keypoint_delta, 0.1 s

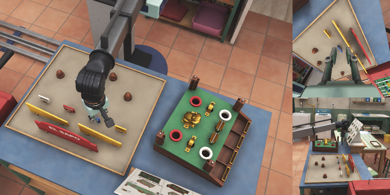R -132 952 469, 0 100 0, -81 0 -59, 28. Base. Camera 1147, 3 86 50, 100 -4 0

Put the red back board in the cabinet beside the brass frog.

R419506505493500508507500493 B500500500
